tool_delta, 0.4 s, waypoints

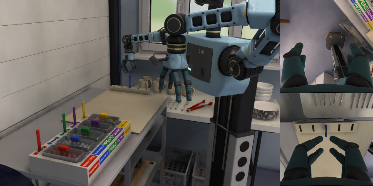R -72 452 1833, 0 100 0, 94 0 -34, 15, tips 18 -16 131, 19 16 131, -19 16 131, -19 -16 130. L 118 280 861, 0 100 0, -36 0 93, 112, tips 19 66 131, 19 -66 131, -19 -66 131, -19 66 131. Base. Camera 619, 0 32 95, 100 -1 0

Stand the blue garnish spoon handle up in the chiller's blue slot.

R500500533500500499501t500500500i500500500m500499500r500500500 L500500500 B500500500
